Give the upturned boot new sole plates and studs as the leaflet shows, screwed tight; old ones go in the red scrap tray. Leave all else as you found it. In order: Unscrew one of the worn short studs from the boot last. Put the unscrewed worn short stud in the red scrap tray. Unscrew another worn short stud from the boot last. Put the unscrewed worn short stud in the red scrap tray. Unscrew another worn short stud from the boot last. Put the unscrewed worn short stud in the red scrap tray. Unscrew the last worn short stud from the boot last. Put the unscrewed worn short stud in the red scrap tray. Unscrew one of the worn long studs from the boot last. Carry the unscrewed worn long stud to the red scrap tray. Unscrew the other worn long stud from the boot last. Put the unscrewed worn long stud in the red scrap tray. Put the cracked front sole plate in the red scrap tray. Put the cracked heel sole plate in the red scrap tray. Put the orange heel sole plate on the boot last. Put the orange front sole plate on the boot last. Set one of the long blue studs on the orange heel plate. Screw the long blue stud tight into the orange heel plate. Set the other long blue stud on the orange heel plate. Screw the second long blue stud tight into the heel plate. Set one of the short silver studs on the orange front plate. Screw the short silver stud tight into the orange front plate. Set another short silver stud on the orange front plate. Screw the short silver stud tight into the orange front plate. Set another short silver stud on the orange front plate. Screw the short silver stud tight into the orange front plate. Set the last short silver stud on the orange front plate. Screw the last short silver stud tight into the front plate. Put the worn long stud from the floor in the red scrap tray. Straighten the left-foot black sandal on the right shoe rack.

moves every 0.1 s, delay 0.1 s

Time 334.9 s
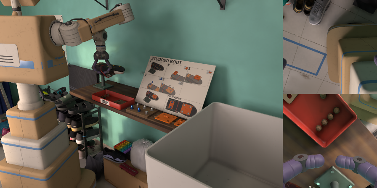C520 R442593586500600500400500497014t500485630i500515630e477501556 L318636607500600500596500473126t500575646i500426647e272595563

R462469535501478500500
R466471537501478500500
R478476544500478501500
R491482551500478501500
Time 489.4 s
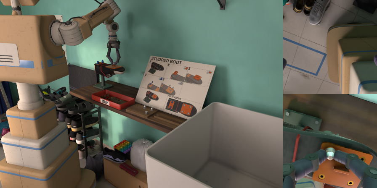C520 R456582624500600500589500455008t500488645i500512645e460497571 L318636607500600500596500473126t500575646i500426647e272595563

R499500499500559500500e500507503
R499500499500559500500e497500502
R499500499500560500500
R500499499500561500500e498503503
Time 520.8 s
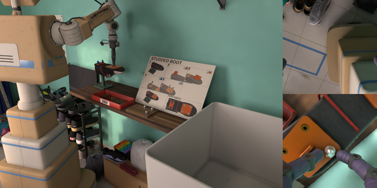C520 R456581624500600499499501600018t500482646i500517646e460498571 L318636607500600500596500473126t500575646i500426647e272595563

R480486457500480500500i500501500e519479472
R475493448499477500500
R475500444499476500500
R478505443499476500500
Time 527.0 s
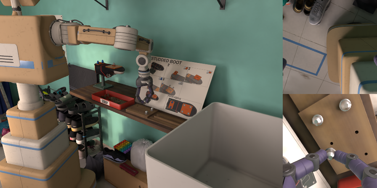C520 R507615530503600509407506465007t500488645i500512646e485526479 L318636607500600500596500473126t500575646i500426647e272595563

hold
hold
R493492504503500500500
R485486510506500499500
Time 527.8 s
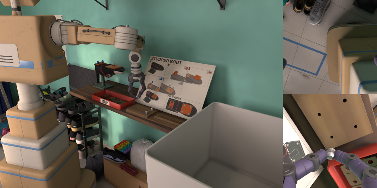C520 R494611541502599515407507464007t500488645i500512646e485526479 L318636607500600500596500473126t500575646i500426647e272595563

R450497538500500506500
R451495537500498507500
R454488536503490507500
R457479535506480506500
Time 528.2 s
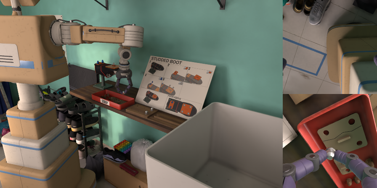C520 R477611555495599515407500464007t500488645i500512646e492526496 L318636607500600500596500473126t500575646i500426647e272595563

R463469530505465500500
R467461528502452494500e503484554 Le501499500
R471456526499446490500e498469562
R476454525499445489500e490455558
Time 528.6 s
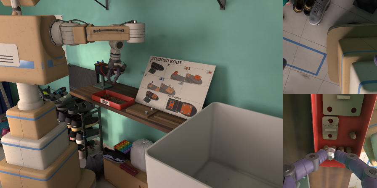C520 R459597571487598513442504418007t500488645i500512646e495523514 L318636607500600500596500473126t500575646i500426647e272595563

R481455528499444489500e480445553
R488458534498444490500e471440548
R501471541497446492500e470456542
R513483548498445494500e472476540
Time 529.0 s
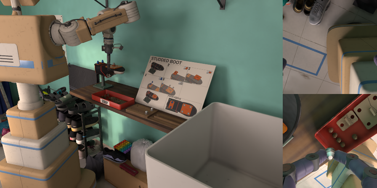C520 R453581582495600505511505401007t500488645i500512646e487501537 L318636607500600500596500473126t500575646i500426647e272595563

R520493551499444496500e474488538
R522498550500445498500e474494535
R521500544501451499500
R519501538501458499500
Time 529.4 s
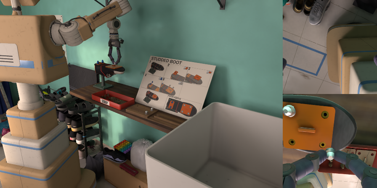C520 R461577605499600499585500447007t500488645i500512646e476493553 L318636607500600500596500473126t500575646i500426647e272595563

R513505525501476499500
R507509514
R504508505501499500500
hold
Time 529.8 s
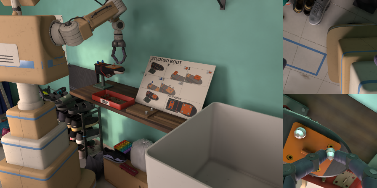C520 R466579615500600499597500474007t500488645i500512646e469495562 L318636607500600500596500473126t500575646i500426647e272595563

hold
R499499499501500499500
hold
hold
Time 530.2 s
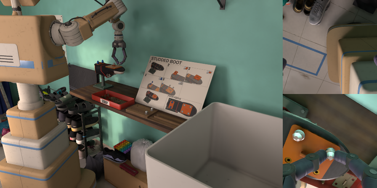C520 R467580615500600500597500474007t500488645i500512646e469495562 L318636607500600500596500473126t500575646i500426647e272595563

hold
hold
R499498498
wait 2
R500499498
hold
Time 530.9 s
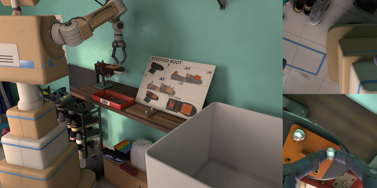C520 R467580615500600500597500474007t500488645i500512646e469495562 L318636607500600500596500473126t500575646i500426647e272595563

hold
R499501499
R498504499
R498505499
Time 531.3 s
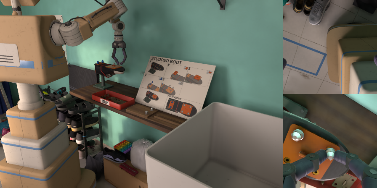C520 R467581615500600500597500474007t500488645i500512646e469495562 L318636607500600500596500473126t500575646i500426647e272595563

R499503499500501500500
R499501498500504500500
R499500498500511500500
R500500499500529500500
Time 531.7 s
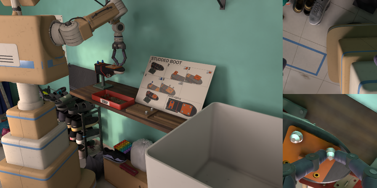C520 R467582615500600500596500472007t500488645i500512646e470496562 L318636607500600500596500473126t500575646i500426647e272595563

R500500499500548500500
R499500499500557500500
R499500499500560500500e500503502
R499499499500560500500e498499502
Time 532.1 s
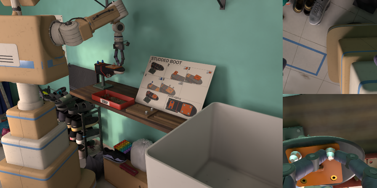C520 R467583615500600500554500416007t500488645i500512646e471499563 L318636607500600500596500473126t500575646i500426647e272595563

R499499499500559500500e498500502
R499500499500559500500e498501502
R499499498500559500500
R499499498500559500500e499500501
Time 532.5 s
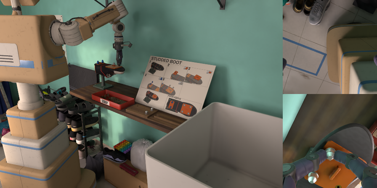C520 R467582615500600500471500404007t500488645i500512646e470499563 L318636607500600500596500473126t500575646i500426647e272595563

R499500499500559500500
R499499499500559500500e498500502
R499499498500560500500
R499499498500560500500e498500502
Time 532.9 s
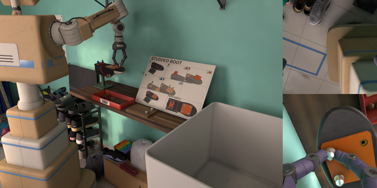C520 R467582615500600500413500451007t500488645i500512646e471499563 L318636607500600500596500473126t500575646i500426647e272595563

R499499499500559500500e498498500
R499499498500559500500
R499499498500560500500e498500502
R499499499500560500500
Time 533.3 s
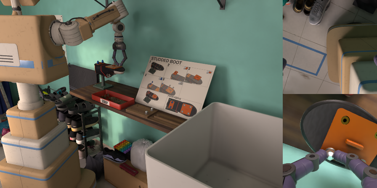C520 R467583615500600500411500545007t500488645i500512646e471499563 L318636607500600500596500473126t500575646i500426647e272595563

R499499499500560500500e498500502
R499499498500560500500
R499499498500560500500e499500501
R499499499500559500500e498498501
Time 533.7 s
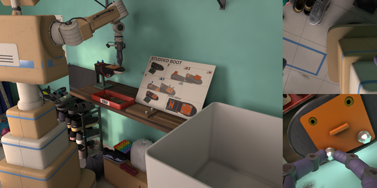C520 R467583615500600500478500597007t500488645i500512646e471500563 L318636607500600500596500473126t500575646i500426647e272595563

R499499498500560500500e498499501
R499499499500559500500
R499499499500555500500
R499498498500536500500
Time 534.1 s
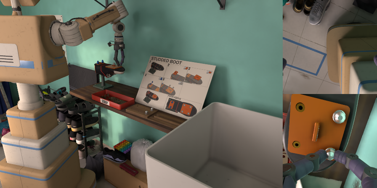C520 R467583615500600500560500580007t500488645i500512646e471500563 L318636607500600500596500473126t500575646i500426647e272595563

R499496498
hold
hold
Rt500515493i500476488
Rt500505498i500491497
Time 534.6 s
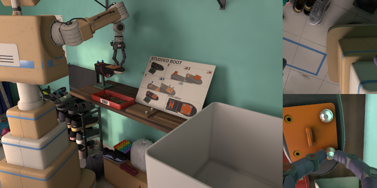C520 R467582615500600500575501566008t500488645i500512646e472501563 L318636607500600500596500473126t500575646i500426647e272595563

R499497499500496500500t500499500i500501500
R499497499500489500500t500497500i500503500
R499498499501471500500t500496499i500503499e496493501
R499499499501453500500
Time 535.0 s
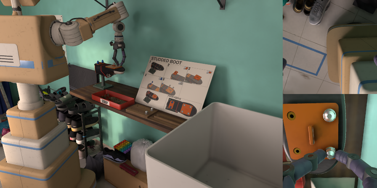C520 R467582615500600500566500575013t500485646i500515647e471501563 L318636607500600500596500473126t500575646i500426647e272595563

R499499499500444499500t500499500
R499500499500442499500i500501500
R499500499500441500500
R499499499500441500500t500499500
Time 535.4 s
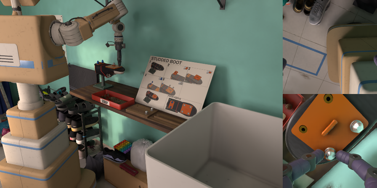C520 R467582615500600500491500600016t500484646i500517646e470497562 L318636607500600500596500473126t500575646i500426647e272595563

R499498499500442500500t500498500
R499498499500442500500i500501501e497499503
R499498499500441500500
R499499499500442500500e499501502
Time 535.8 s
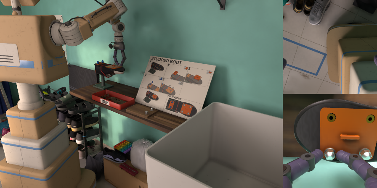C520 R467582615500600500425500566018t500482646i500517646e469495562 L318636607500600500596500473126t500575646i500426647e272595563

R499499499500440500500
R500499499500441500500e499502502
R499498499500442500500e500504502
R499499498500441500500
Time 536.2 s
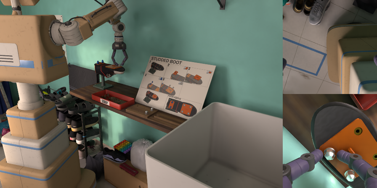C520 R467582615500600500401500487020t500482646i500518647e469495562 L318636607500600500596500473126t500575646i500426647e272595563

R499499499501441500500e498500502
R499498499501441500500e499502502
R499498499500441499500
R499498499500441499500e498501503
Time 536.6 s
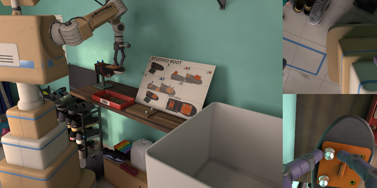C520 R467582615500600500455500411020t500482646i500518647e469496562 L318636607500600500596500473126t500575646i500426647e272595563

R499499499500442500500
R500499499500442500500e499502502
R499498499500442500500e500503501
R499499499500442500500
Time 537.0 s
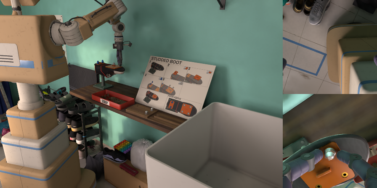C520 R467582615500600500538500408020t500482646i500518647e469495563 L318636607500600500596500473126t500575646i500426647e272595563

R499499499500441500500e499501501
R499499499500445500500
R500499499500464500500
R499498499
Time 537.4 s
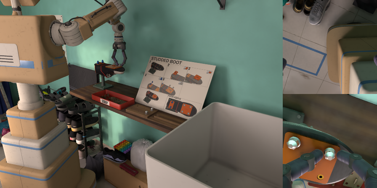C520 R467583615500600500593500463020t500482646i500518647e469495563 L318636607500600500596500473126t500575646i500426647e272595563

hold
hold
Rt500504501i500495500
hold
Rt500505500i500495500
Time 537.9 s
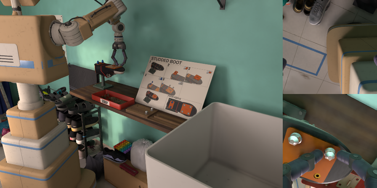C520 R467583615500600500595500468018t500482646i500517647e468495562 L318636607500600500596500473126t500575646i500426647e272595563

Rt500506500i500494500
Rt500502499i500498499
Rt500508496i500487494
Rt500515492i500477488
Rt500520490i500472484
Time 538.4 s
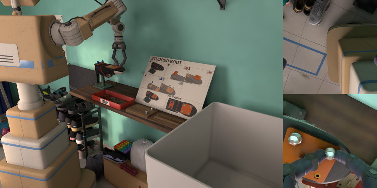C520 R467583615500600500595500467009t500487646i500513646e468495562 L318636607500600500596500473126t500575646i500426647e272595563

R499498499500504500500t500519491i500473485
R499498499500524500500
R499498499501546500500i500473486
R500498499501557500500
